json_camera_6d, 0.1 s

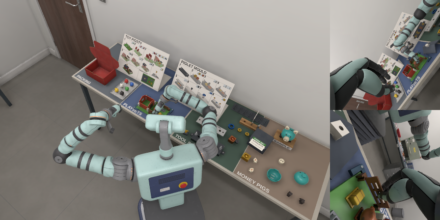R -69 18 1696, -40 43 81, -50 63 -59, 0, tips 11 34 104, 16 45 105, 3 45 106. L -262 17 1346, -7 22 97, -59 78 -22, 14, tips 13 -26 105, 18 -52 105, 3 -52 105. Base. Camera 1420, 2 -60 -80
{"right": {"position": [-0.069, 0.018, 1.696], "rotation": [0.766, 0.642, 0.040, -0.501, 0.634, -0.589], "gripper": 0.000, "thumb": [0.011, 0.034, 0.104], "index": [0.016, 0.045, 0.105], "middle": [0.003, 0.045, 0.106]}, "left": {"position": [-0.262, 0.017, 1.346], "rotation": [0.806, 0.588, -0.071, -0.588, 0.779, -0.216], "gripper": 0.014, "thumb": [0.013, -0.026, 0.105], "index": [0.018, -0.052, 0.105], "middle": [0.003, -0.052, 0.105]}, "base": [0.000, 0.000, 0.000]}

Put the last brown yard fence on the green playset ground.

{"right": {"position": [-0.069, 0.020, 1.696], "rotation": [0.766, 0.642, 0.040, -0.500, 0.634, -0.589], "gripper": 0.000, "thumb": [0.011, 0.051, 0.097], "index": [0.016, 0.034, 0.100], "middle": [0.004, 0.038, 0.102]}, "left": {"position": [-0.262, 0.016, 1.346], "rotation": [0.805, 0.589, -0.070, -0.588, 0.779, -0.217], "gripper": 0.014, "thumb": [0.013, -0.026, 0.105], "index": [0.017, -0.053, 0.105], "middle": [0.003, -0.052, 0.105]}, "base": [0.000, 0.000, 0.000]}
